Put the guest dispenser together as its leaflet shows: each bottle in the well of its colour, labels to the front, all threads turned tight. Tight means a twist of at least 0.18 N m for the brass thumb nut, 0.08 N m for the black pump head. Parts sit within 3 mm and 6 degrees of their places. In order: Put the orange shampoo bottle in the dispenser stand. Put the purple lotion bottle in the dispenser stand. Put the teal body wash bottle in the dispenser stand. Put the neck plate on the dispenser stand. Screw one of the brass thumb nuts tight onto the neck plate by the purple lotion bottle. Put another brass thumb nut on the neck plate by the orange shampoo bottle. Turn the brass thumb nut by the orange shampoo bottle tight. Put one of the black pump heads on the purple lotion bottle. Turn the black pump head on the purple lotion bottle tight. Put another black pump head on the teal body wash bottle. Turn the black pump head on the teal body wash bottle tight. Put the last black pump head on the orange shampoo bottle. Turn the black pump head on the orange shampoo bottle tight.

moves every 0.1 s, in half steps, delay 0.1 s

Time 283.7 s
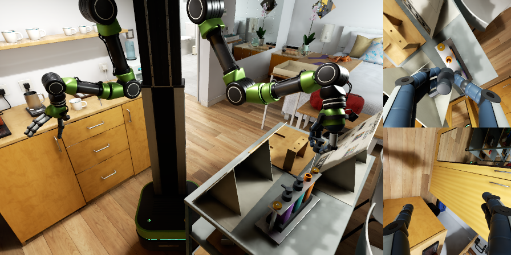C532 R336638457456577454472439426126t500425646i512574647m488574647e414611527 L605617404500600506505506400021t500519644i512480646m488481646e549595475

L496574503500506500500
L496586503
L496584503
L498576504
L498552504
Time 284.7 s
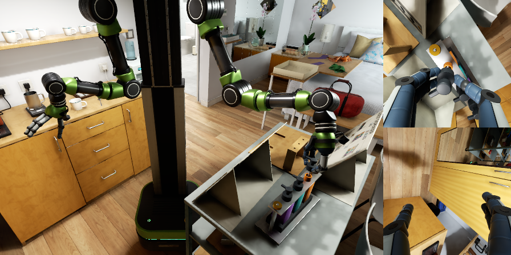C532 R336638457456577454472439426126t500425646i512574647m488574647e414611527 L604637404500600507501507400021t500519644i512480646m488481646e545599479

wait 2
L497500501500502500500
L497504501
L497508501
L499512502
L498512504
L498512504
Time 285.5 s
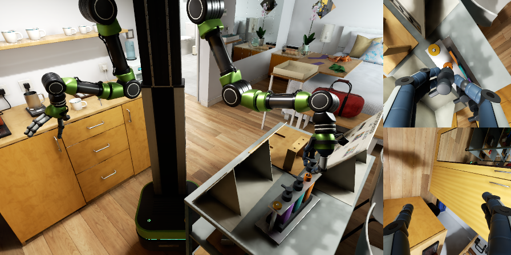C532 R336638457456577454472439426126t500425646i512574647m488574647e414611527 L604639404500600507500507400021t500519644i512480646m488481646e545599479

L499512502
L499514502
L497514501
L496514503
L496514503
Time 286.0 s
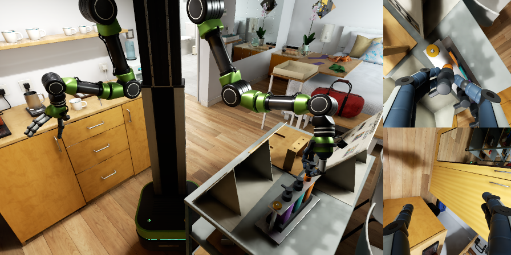C532 R336638457456577454472439426126t500425646i512574647m488574647e414611527 L604642404500600507500507400021t500519644i512480646m488481646e545599479

L498514504
L499514502
L499514502
L499514502
L498512504
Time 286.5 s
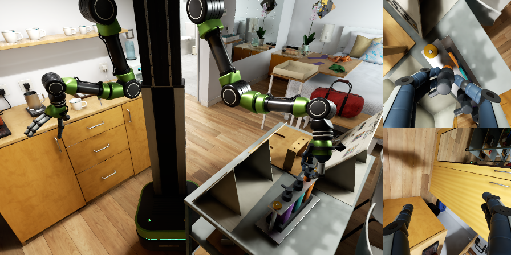C532 R336638457456577454472439426126t500425646i512574647m488574647e414611527 L604645404500600507500507400021t500519644i512480646m488481646e545599480

hold
hold
hold
L496502503500546500500
L496502503500594500500
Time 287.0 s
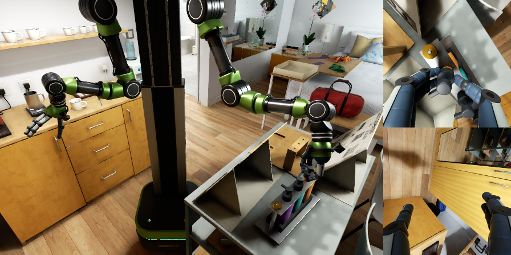C532 R336638457456577454472439426126t500425646i512574647m488574647e414611527 L604646404500600507499507400021t500519644i512480646m488481646e545599480

L496502503500632500500
L496502503499648502500
L498502504499654502500
L497500505498648504500t500485495i500513496m500514495
L498498504494610511500t500495499i500504499m500505499
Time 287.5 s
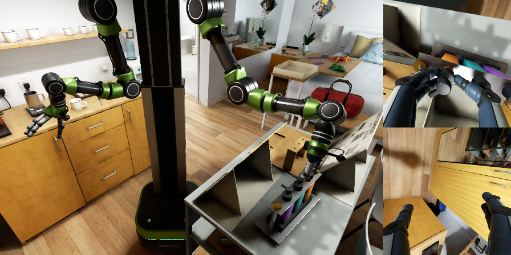C532 R336638457456577454472439426126t500425646i512574647m488574647e414611527 L604647405507600505422508438021t500519644i512480646m488481646e553591473

L498498504494556515500t500501500i500499500m500499500
L501498503495478513500t500502500i500498500m500498500
L501500503496412507500t500503500i500497500m500497500
L501498503498368504500i500497500
L498496504499348502500m500498500
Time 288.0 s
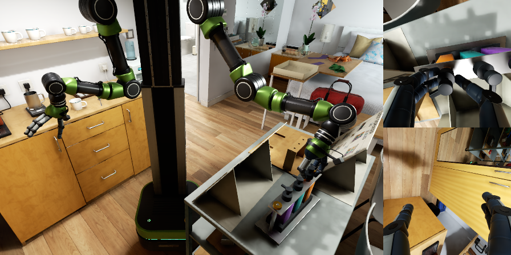C532 R336638457455577454472439426126t500425646i512574647m488574647e414611527 L605647405501600501417502444028t500523644i512477646m488478646e554592474

L497494501497342501500
L496496500496340500500t500500499
L498496499496338498500
L498496499496346498500t500502501i500503500m500503500
L499496497496388498500t500503502i500504501m500504501
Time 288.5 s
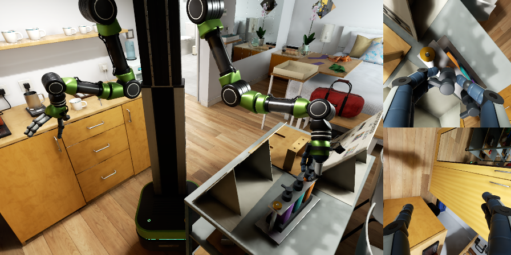C532 R336638457456577454472439426126t500425646i512574647m488574647e414611527 L604647405499600502511502401031t500524644i512476646m488476646e542602483

L498496499495446497500
L497498501498524499500i500504500m500503500
L496498503500588500500t500492498i500505498m500505498
L497498501500632500500t500496500i500502500m500501500
L500498500498650499500t500495500
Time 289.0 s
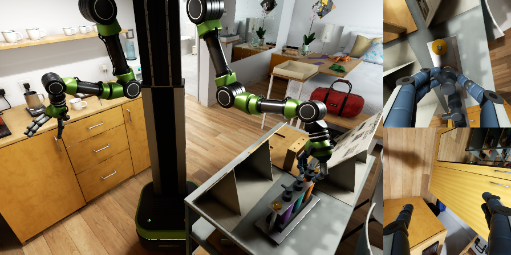C532 R336638457456577454472439426126t500425646i512574647m488574647e414611527 L604647405499600501528501404028t500526645i512481646m488481646e541602483

L498498499496658500500t500494498i500506498m500505498
L498498499496662503500t500492497i500508497m500507497
L497496501498664504500t500498499i500503499m500503499
L497494501498648504500t500502501i500498501m500498501
L495494502498564504500t500504501i500496501m500497501
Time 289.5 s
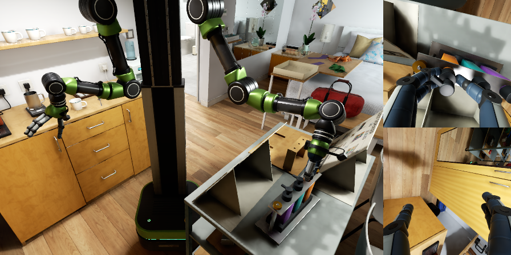C532 R336638457456577454472439426126t500425646i512574647m488574647e414611527 L605647405502600501423502436024t500523645i512481646m488482646e555591473

L495496502498470504500t500504500i500495500m500495500
L496498503499394502500t500504500
L496496503499358502500t500501500
L496496503499344502500i500497500m500496500
L497496501497340501500
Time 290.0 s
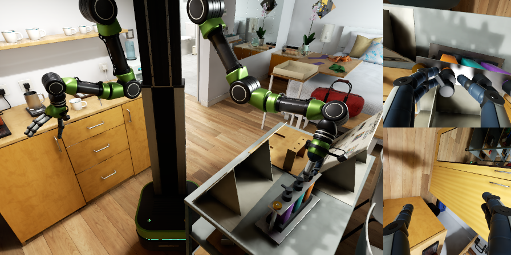C532 R336638457455577454472439426126t500425646i512574647m488574647e414611527 L605647405501600501439502421034t500528645i512476646m488477646e551595477

L498498499498338499500
L499498497496346498500t500496500i500504500m500504500
L499496497496388495500t500495500i500505500
L499496497496446495500t500495500
L497496501497524496500t500495500i500504500m500504500
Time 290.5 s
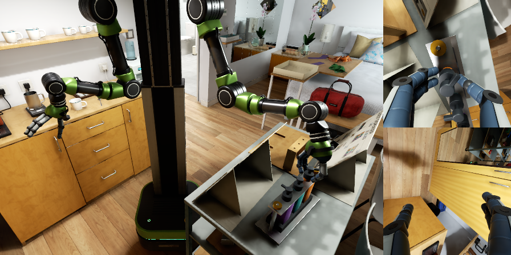C532 R336638457456577454472439426126t500425646i512574647m488574647e414611527 L604647405499600501537501407030t500524646i512477647m488477646e540602483

L496498503500588500500t500493498i500505499m500505499
L499498502500632500500t500485494i500512496m500511497
L499498502497652501500t500479491i500516494m500515495
L500498500497660501500t500483493i500514495m500512496
L499496502496662503500t500487496i500511497m500510497
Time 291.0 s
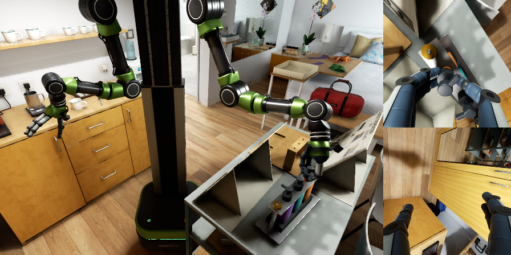C532 R336638457456577454472439426126t500425646i512574647m488574647e414611527 L604647405500600502478502402022t500520645i512480646m488481646e547598480

L497496501496662503500t500496499i500504499m500503499
L496496503498654504500t500501500i500499500m500499500
L495494502498612504500t500502500i500498500m500498500
L495494502500566504500t500503500i500497500m500497500
Lt500503500i500496500m500496500
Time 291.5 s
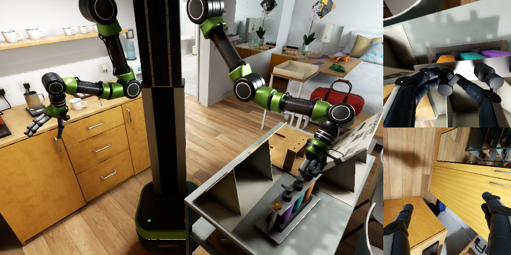C532 R336638457456577454472439426126t500425646i512574647m488574647e414611527 L604647405501600500407501464027t500523645i512478646m488479646e558587470

L496496503t500503500i500497500
hold
Lm500498500
Lt500501500
hold
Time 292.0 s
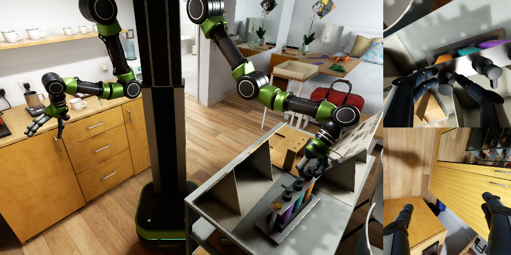C532 R336638457456577454472439426126t500425646i512574647m488574647e414611527 L604647405500600500404500471034t500526645i512475647m488474646e558586469

L498496504
L500494504498474499500
L500494504499428497500
L498496504501382498500t500501500
L496498503500356500500
L496498503497344501500
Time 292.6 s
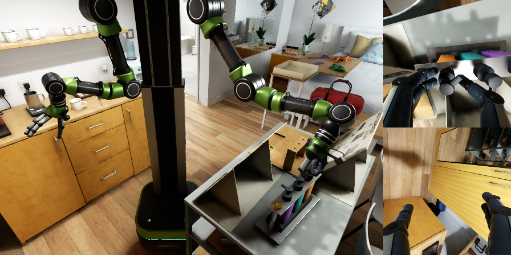C532 R336638457455577454472439426126t500425646i512574647m488574647e414611527 L605647405501600501423502436035t500527645i512475647m488474646e553593475

L497498501496340500500
L497496501496338498500
L498496499496338498500
L499496497496366498500t500496500i500505500m500504500
L499496497495414497500
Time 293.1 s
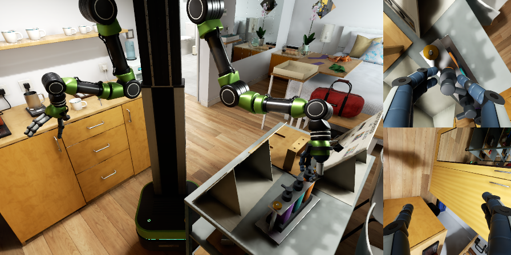C532 R336638457456577454472439426126t500425646i512574647m488574647e414611527 L604647405499600502522502402036t500527645i512475647m488474646e541602483

L498496499497484496500t500496500i500505500m500504500
L497498501499558497500t500496500i500504500m500504500
L499498502501612498500t500498500i500501500m500501500
L499498502500644500500t500491497i500507498m500506498
L499498502497656501500t500483493i500514495m500512496
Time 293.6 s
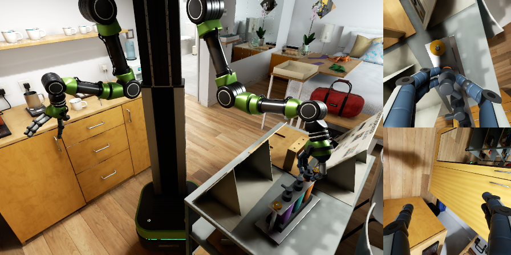C532 R336638457456577454472439426126t500425646i512574647m488574647e414611527 L604646405500600501519501402027t500523645i512479647m488479646e541602483

L497498501496660503500t500477490i500518493m500517494
L497496501496662503500t500489496i500508497m500508497
L496496503498662504500t500502501i500499501m500499501
L496494503498610504500t500503501i500497501m500497501
L495496502498516504500t500504501i500496501m500496501
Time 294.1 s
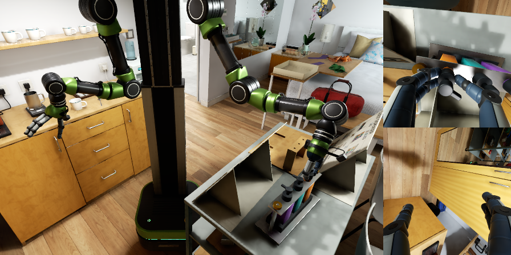C532 R336638457456577454472439426126t500425646i512574647m488574647e414611527 L605647405502600500417502445025t500523645i512480646m488480646e556590473

L497498501499426502500t500504500i500496500m500496500
L499498502500372500500t500503500
L496496503499348502500t500501500i500496500m500498500
L495496502497342501500m500498500
L496496500497338501500
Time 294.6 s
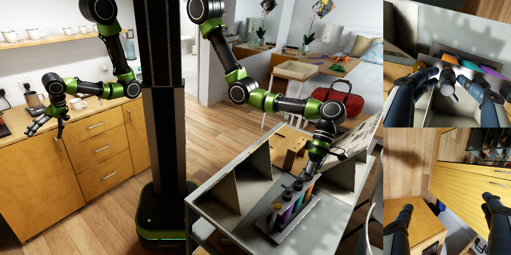C532 R336638457455577454472439426126t500425646i512574647m488574647e414611527 L605647405500600502457502410034t500527645i512475647m488475646e547598480

L498496499496338498500t500501500
L499496497496364498500t500496500i500506499m500505500
L499496497496414495500m500505500
L499496497497484496500i500506500
L499498502499558497500t500496500i500504500m500504500
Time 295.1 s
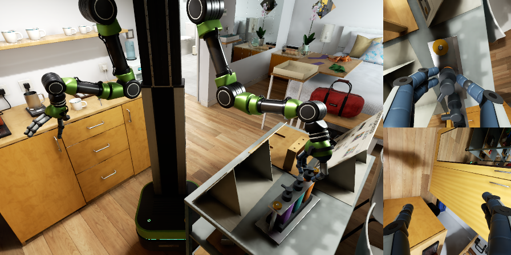C532 R336638457456577454472439426126t500425646i512574647m488574647e414611527 L604647405499600500544501410028t500524645i512478646m488478646e539603484

L499498502500612500500t500495499i500503499m500503499
L499498502498644499500t500485494i500511496m500511496
L499498502497656501500t500477490i500517493m500517493
L497496501497660501500t500480492i500515495m500515495
L497494501496662503500t500491497i500507498m500507498
